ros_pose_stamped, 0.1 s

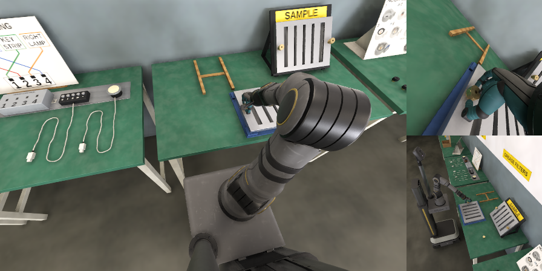R 428 -150 40, 0 0 -100, 100 -8 0, 21, tips 13 16 91, 14 63 91, 6 37 62. Base. Camera 4 144 602, 49 -11 -86, -22 -98 0
pose: {position: {x: 0.4278, y: -0.1498, z: 0.0400}, orientation: {x: -0.735, y: -0.678, z: 0.002, w: 0.001}}
gripper: {position: 0.0211}
thumb: {thumb_x: 0.0132, thumb_y: 0.0160, thumb_z: 0.0907}
index: {index_x: 0.0137, index_y: 0.0626, index_z: 0.0914}
middle: {middle_x: 0.0055, middle_y: 0.0368, middle_z: 0.0621}
base: {forward: 0.0000, left: 0.0000, turn_left: 0.000}

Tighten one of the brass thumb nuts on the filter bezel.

pose: {position: {x: 0.4293, y: -0.1498, z: 0.0400}, orientation: {x: -0.596, y: -0.803, z: 0.002, w: 0.000}}
gripper: {position: 0.0212}
thumb: {thumb_x: 0.0133, thumb_y: 0.0161, thumb_z: 0.0907}
index: {index_x: 0.0137, index_y: 0.0627, index_z: 0.0914}
middle: {middle_x: 0.0055, middle_y: 0.0366, middle_z: 0.0617}
